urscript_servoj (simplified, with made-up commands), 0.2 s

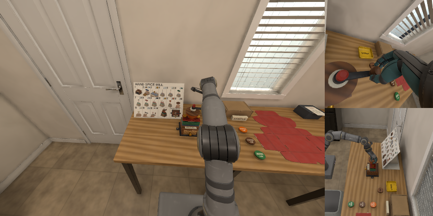R joints -24 26 -37 74 -6 55 42, 590 -81 243, 3 3 -100, 70 -72 -1, 26, tips 12 18 105, 20 57 106, 5 58 106. Torso joints 538. Base. Camera 25 164 662, 78 5 -63, 6 -100 0
servoj([-0.4122, 0.4518, -0.6534, 1.2864, -0.1117, 0.9548, 0.7389])
rq_move(172)
set_thumb([0.012, 0.018, 0.105])
set_index([0.020, 0.057, 0.106])
set_middle([0.005, 0.058, 0.106])
set_torso([0.538])
set_base([0.000, 0.000, 0.0000])

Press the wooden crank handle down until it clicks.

rq_move(131)
set_thumb([0.012, 0.013, 0.105])
set_index([0.020, 0.065, 0.105])
set_middle([0.004, 0.065, 0.106])
set_base([0.000, 0.000, -0.0001])
